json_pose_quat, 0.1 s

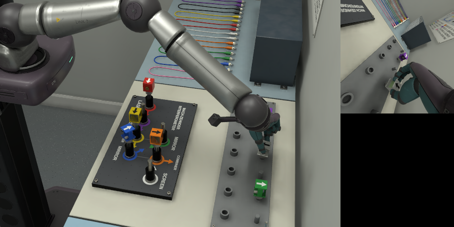R 743 1 64, 31 -1 -95, 0 100 -1, 23, tips 16 26 124, 24 62 125, 6 65 125, -10 40 59, -21 40 54. Base. Camera 679 -925 915, -16 75 -64, 98 22 0
{"arm": {"position": [0.743, 0.001, 0.064], "rotation": [0.157, -0.001, 0.988, -0.003], "gripper": 0.023, "thumb": [0.016, 0.026, 0.124], "index": [0.024, 0.062, 0.125], "middle": [0.006, 0.065, 0.125], "ring": [-0.010, 0.040, 0.059], "little": [-0.021, 0.040, 0.054]}, "base": [0.000, 0.000, 0.000]}

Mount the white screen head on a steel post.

{"arm": {"position": [0.742, 0.000, 0.082], "rotation": [0.156, 0.002, 0.988, -0.001], "gripper": 0.008, "thumb": [0.017, 0.038, 0.121], "index": [0.023, 0.057, 0.123], "middle": [0.006, 0.058, 0.123], "ring": [-0.010, 0.041, 0.058], "little": [-0.021, 0.041, 0.052]}}
